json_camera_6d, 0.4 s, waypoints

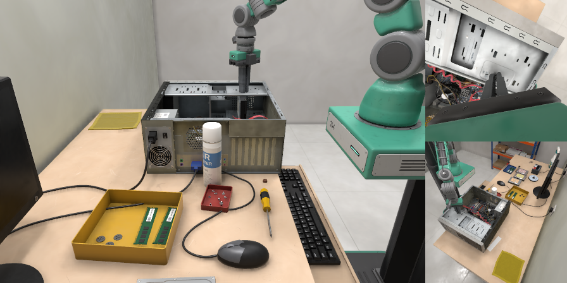R 118 -199 1192, 1 90 43, 82 -25 52, 6. Camera 497, -1 -90 -43
{"arm": {"position": [0.118, -0.199, 1.192], "rotation": [-0.576, -0.346, 0.741, 0.818, -0.251, 0.518], "gripper": 0.006}}

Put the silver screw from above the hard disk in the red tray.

{"arm": {"position": [0.118, -0.227, 1.157], "rotation": [-0.565, -0.351, 0.747, 0.825, -0.245, 0.509], "gripper": 0.000}}
